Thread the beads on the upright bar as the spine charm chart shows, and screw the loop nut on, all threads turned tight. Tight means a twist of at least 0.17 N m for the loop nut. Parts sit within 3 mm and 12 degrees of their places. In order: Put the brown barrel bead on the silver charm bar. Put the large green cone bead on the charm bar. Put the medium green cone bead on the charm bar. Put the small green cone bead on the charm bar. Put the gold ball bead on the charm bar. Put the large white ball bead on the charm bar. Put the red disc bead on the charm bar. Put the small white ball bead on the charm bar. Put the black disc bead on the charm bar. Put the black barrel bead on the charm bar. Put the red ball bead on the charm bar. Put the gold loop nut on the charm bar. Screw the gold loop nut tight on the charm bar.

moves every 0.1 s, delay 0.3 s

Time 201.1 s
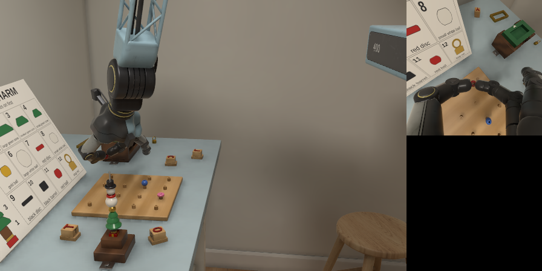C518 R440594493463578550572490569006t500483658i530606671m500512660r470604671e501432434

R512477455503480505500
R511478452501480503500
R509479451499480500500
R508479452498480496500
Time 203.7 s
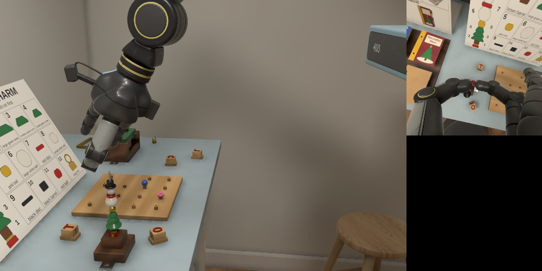C518 R450570424453588503491491599006t500483658i530609668m500512661r470610668e524401425

R514504497
R507506499
R503506499500500499500
R501502499
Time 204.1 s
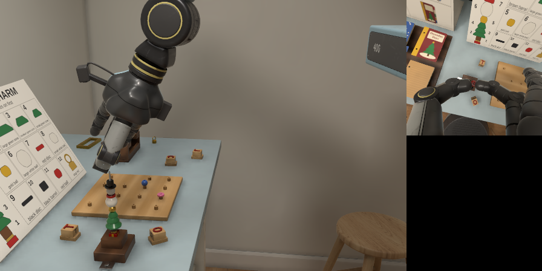C518 R457570422453588503491491599006t500483658i530609668m500512661r470610668e526400424

hold
hold
hold
R500502501
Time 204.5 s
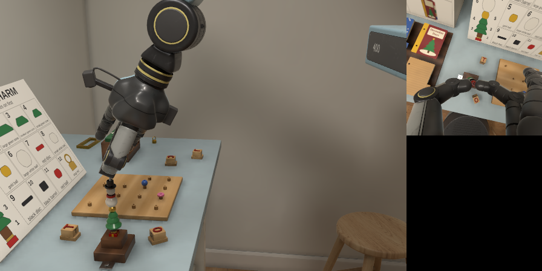C518 R458572422453588503491491599006t500483658i530609668m500512661r470610668e525400424

R500505501
R500507501
R500506500
R500506500
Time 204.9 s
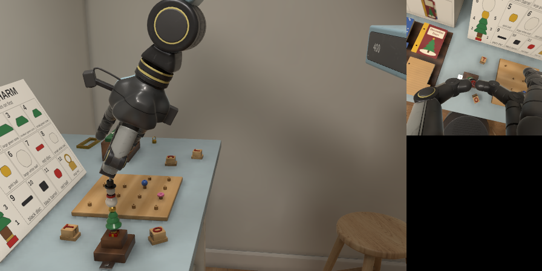C518 R458573422453588503490491599006t500483658i530609668m500512661r470610668e524401424

R500506500
R500506500
R500505500m500498499
Rt500501500m500499500
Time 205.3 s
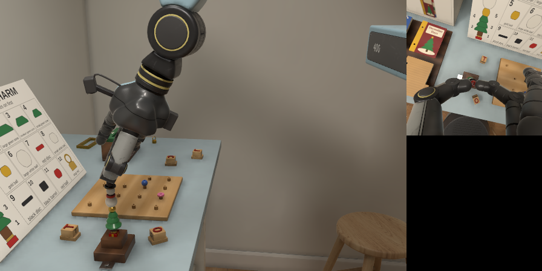C518 R458576422453588503490491599006t500483658i530609668m500512660r470610668e522403425

Rt500499500m500501500
hold
R500500500t500498500m500502500
Rt500498500m500502500
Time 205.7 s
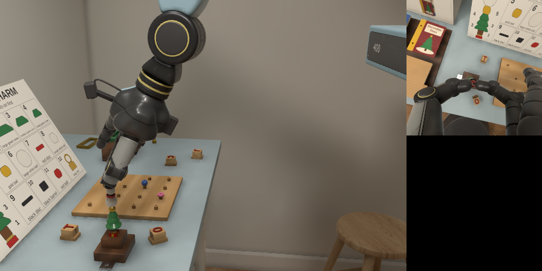C518 R458577422453588503491491599006t500483658i530609668m500512661r470610668e521404425

Rt500496500i500505497m500506500r500505497
Rt500494500i500510493m500507500r500509493
Rt500496500i500511492r500510492
Rt500498500i500509493r500509493
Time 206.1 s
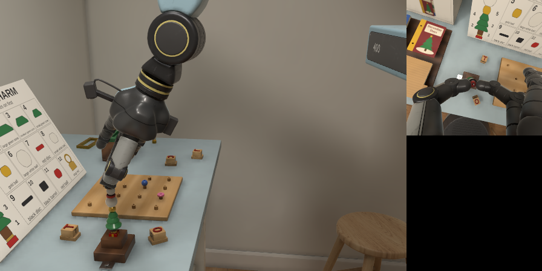C518 R458577422453588503491491599010t500481658i530610668m500514661r470611668e521404425

Ri500506495r500506495
Ri500504497r500503497
Rr500501499
Ri500501499m500500499
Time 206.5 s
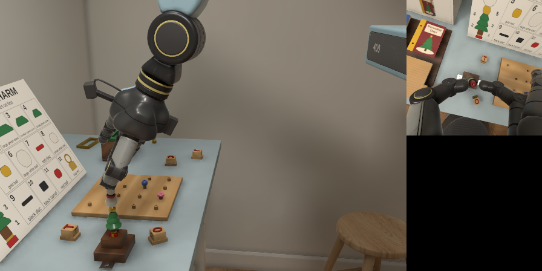C518 R458577422453588503491491599020t500477658i530621660m500520661r470622659e521404425

Rr500501499
hold
Ri500503497
R500498500
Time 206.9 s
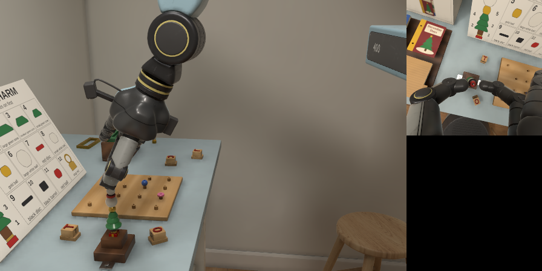C518 R458577422453588503491491599020t500477658i530624658m500520660r470624657e521404425

R500491500
R500482502500501501500t500499500m500502500
R501475506500503502500
R503475513500506504500
R503483522500511506500i500504496
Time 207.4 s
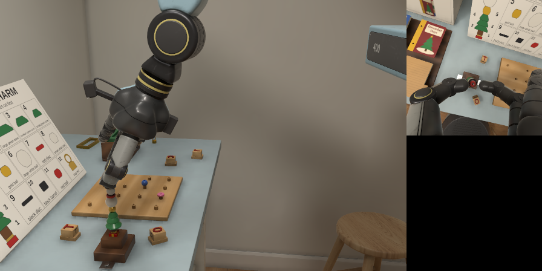C518 R458576422453588503491491599020t500477658i530622660m500520660r470624657e522403425

R503492530500515508500
R504498534500518509500
R504500535501518510500e494507494
R504502535502519509500e492510490
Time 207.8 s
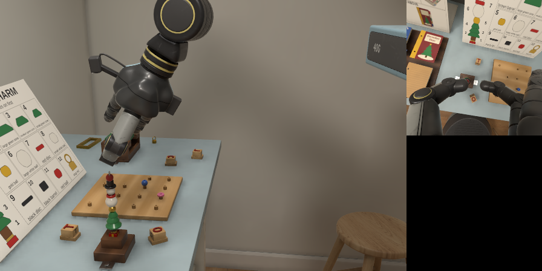C518 R459566427449586507500491600023t500476658i530622660m500522660r470624657e528397425

R503502535503519508500e490511489
R503503536503519507500e489512490
R503504537503519506500e489514489
R502505537503520506500
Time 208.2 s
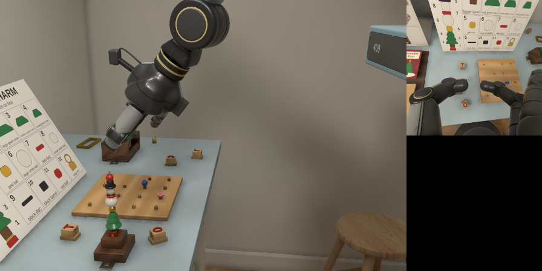C518 R460566442442579521525493596023t500476658i530622660m500522660r470624657e527399425

R502505538503520505500
R501504539503520503500
R501505540502521502500
R500505540502521502500
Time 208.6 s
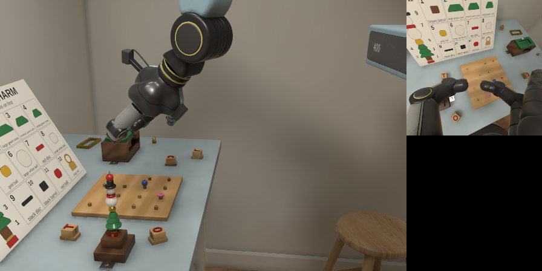C518 R461567457444573539551493586023t500476658i530622660m500522660r470624657e522404422

R499506541501521501500
R499506542500520500500
R499507543499520499500
R499507543498520498500
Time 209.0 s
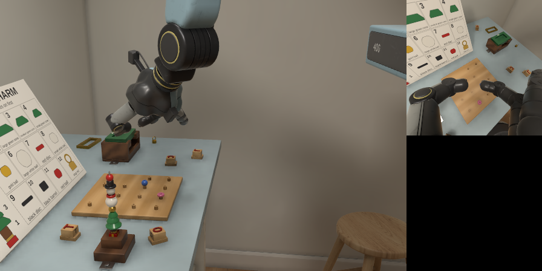C518 R462569476457569558576494565023t500476658i530622660m500522660r470624657e517410420

R498507544496520498500
R498507546495520499500
R498507547494519499500
R499507545494518499500e493508548
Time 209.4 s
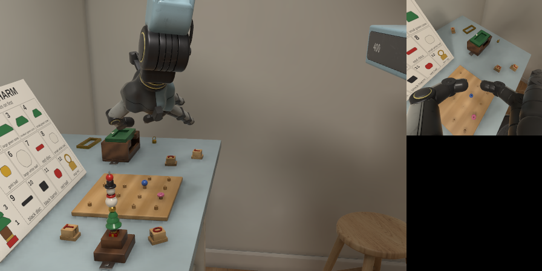C518 R461572492473571565590494544023t500476658i530622660m500522660r470624657e513415423

R499507543493517499500e495508548
R499507542492516499500e498507552
R499507543492515500500e501506559
R501508544491514501500e505507563
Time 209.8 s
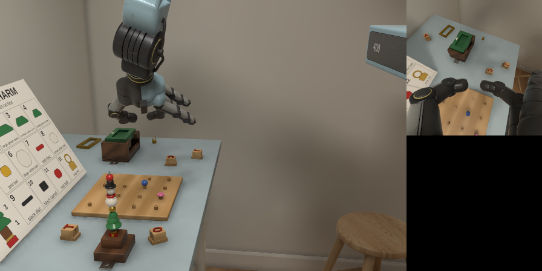C518 R461575510492576565598495519023t500476658i530622660m500522660r470624657e509418439

R501509544490514501500
R500509544490514501500
R499509543490513502500
R500511543489512503500
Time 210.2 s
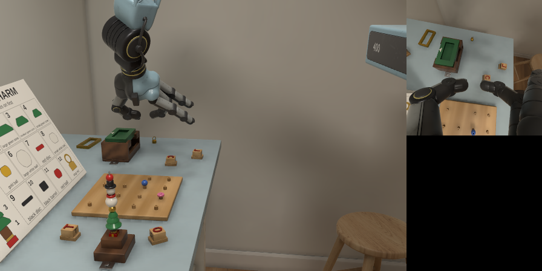C518 R461578527506582556600495497023t500476658i530622660m500522660r470624657e509421462

R500512544488512504500
R501514545487512504500
R500516545487511505500
R499519545486511506500e525532559
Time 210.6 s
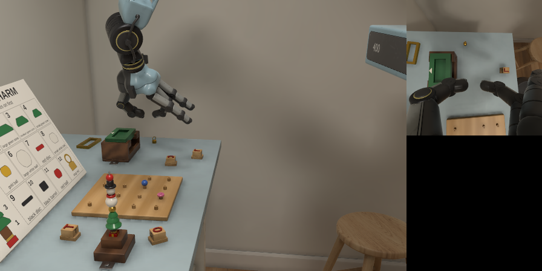C518 R461583547514590540597495477023t500476658i530622660m500522660r470624657e516429494

R499522545485511507500
R499527545485510508500
R500532541486509508500
R500534532489507507500e527553545
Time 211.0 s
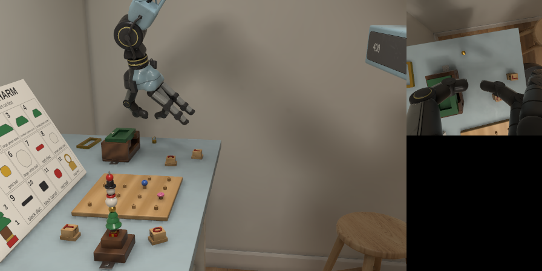C518 R461590564513597520592495461023t500476658i530622660m500522660r470624657e526443518

R499531522493505505500e525548536
R499525512496503504500e518537525
R500518504e513524516
R500510500e507513509
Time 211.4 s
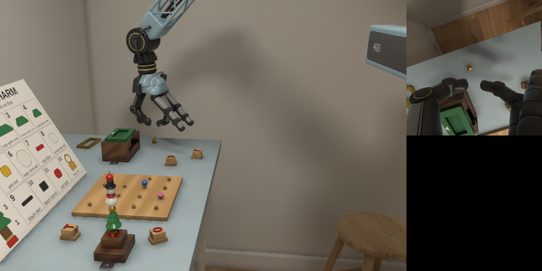C518 R460602579506600501587495451023t500476658i530622660m500522660r470624657e536464536

Re504505505
hold
hold
R499501499
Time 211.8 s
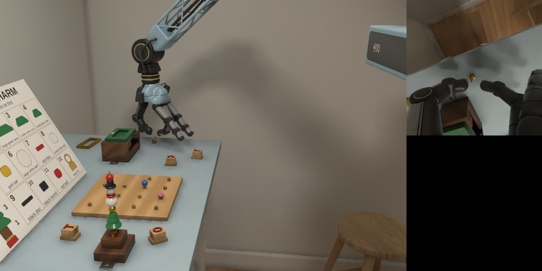C518 R460609581504600498586496450023t500476658i530622660m500522660r470624657e540470540

hold
R500500499
hold
hold
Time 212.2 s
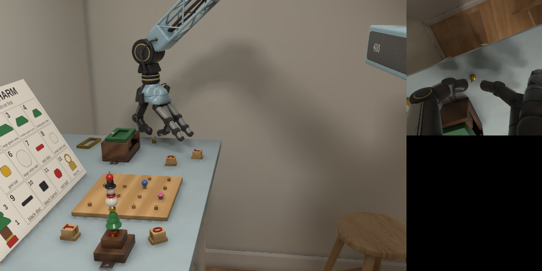C518 R460609581503600499586496450023t500476658i530622660m500522660r470624657e540470541

hold
R499503500
R499507500
R499509500
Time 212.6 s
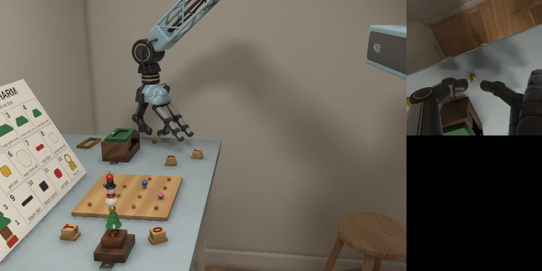C518 R460609581503600499586496450023t500476658i530622660m500522660r470624657e540470541

R500509500
R500508500
R500508500
R500506500
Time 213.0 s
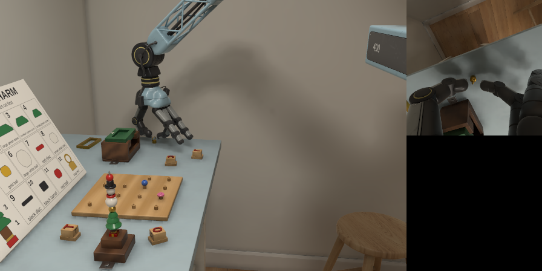C518 R459612581504600499586496450023t500476658i530622660m500522660r470624657e540473541

R500504500
hold
hold
Rt500502500i500503497m500499500
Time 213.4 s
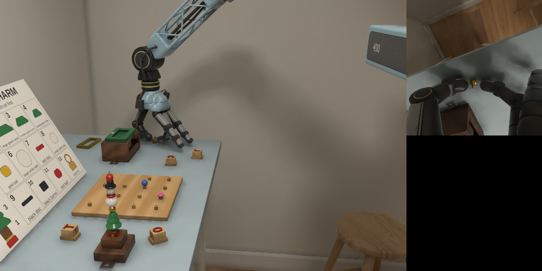C518 R459615581504600499586496450023t500476658i530622660m500522660r470624657e539475541

Rt500505500m500495500
Rt500505500
Rt500504500m500495500
Rt500504500m500495500
Rm500495500
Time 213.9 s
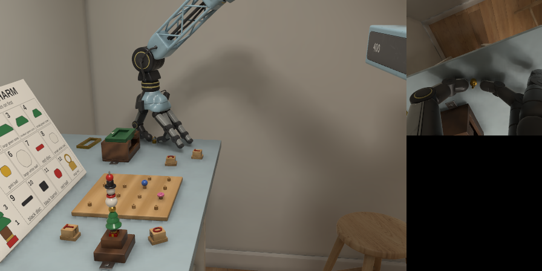C518 R459615581503600499586496450020t500477658i530621660m500521660r470624657e539475541

Rt500504500m500495500
Rt500504499m500499500
Rt500500499i500503498m500498499r500498502
R501501499i500501499r500496504
